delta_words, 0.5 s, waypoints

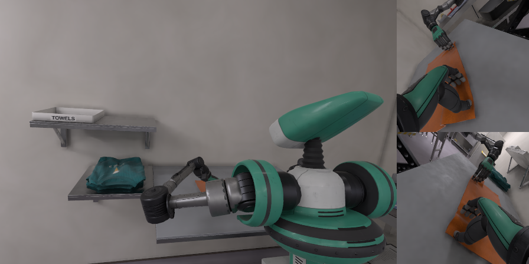R 462 514 1041, -10 99 -5, -97 -11 -22, 49, tips 15 15 124, 21 79 125, 4 79 125, -13 80 122, -27 82 109. L 140 514 967, 10 99 3, -97 11 -22, 50, tips 13 -14 124, 21 -79 125, 4 -79 125, -13 -80 121, -27 -82 109. Base. Camera 1354, 2 19 98, 100 -9 0

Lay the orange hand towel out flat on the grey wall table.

R right 8 down 2 away 3 tipaway 0 open 2t500496500i500500500r500500500l500500500 L right 6 down 2 near 18 tipaway 0 open 1t503500500i500500500r500500500l500500500 B500500500
